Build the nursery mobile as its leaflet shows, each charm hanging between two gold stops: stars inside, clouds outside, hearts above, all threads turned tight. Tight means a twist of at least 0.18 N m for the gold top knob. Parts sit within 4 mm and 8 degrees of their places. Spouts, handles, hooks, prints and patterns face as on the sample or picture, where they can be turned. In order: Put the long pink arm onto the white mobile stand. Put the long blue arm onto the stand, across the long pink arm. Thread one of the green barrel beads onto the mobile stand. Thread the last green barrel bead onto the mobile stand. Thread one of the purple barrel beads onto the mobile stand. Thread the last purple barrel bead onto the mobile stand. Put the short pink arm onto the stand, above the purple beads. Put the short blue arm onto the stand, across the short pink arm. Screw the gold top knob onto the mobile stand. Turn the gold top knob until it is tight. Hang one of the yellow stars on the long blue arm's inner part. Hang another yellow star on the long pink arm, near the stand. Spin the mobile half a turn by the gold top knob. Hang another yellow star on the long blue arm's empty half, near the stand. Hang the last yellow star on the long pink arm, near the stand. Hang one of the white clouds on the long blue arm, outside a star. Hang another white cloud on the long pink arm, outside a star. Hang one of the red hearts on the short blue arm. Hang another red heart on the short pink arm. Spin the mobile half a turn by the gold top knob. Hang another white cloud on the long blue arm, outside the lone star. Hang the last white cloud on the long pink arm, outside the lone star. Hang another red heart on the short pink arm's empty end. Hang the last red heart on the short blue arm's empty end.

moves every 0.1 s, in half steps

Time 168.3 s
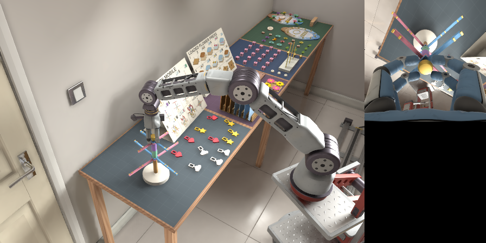C541 R473761517501600500482500598021t518482631i518519631m482518631r482481631e561673494

R500500500500380500500
R500500500500380500500
R500500500500382500500
R500500500500382500500
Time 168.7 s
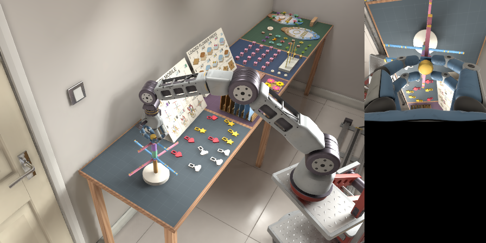C541 R473761517501600500415501553021t518482631i518519631m482518631r482481631e561673494

R500500500500382500500
R500500500500380500500
R500500500500380500500
R500500500500380500500
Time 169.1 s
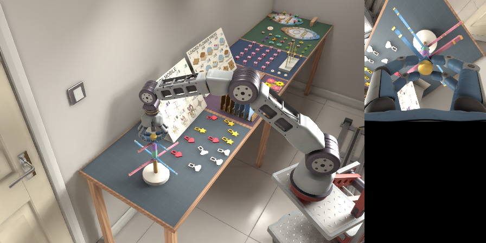C541 R473761517501600500404501473021t518482631i518519631m482518631r482481631e561673494

R500500500500382500500
R500500500502382500500
R500500500502380500500
R500500498500380500500
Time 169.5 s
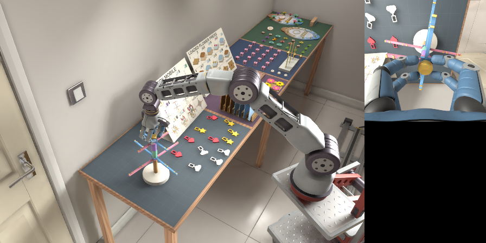C541 R473761517500600500455500411021t518482631i518519631m482518631r482481631e561673494

R500502500500382498500
R500502500500382500500
R500500500500380500500
R500498500500380500500
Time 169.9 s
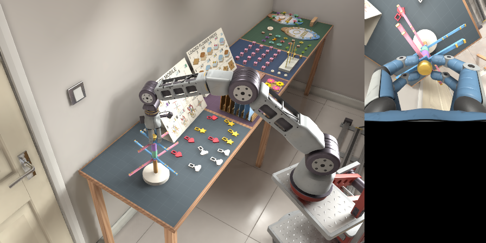C541 R473762517501600500525500403021t518482631i518519631m482518631r482481631e561673494

R500500500502386500500
R500500500500406500500
R500500500500432500500
R500500500500464500500
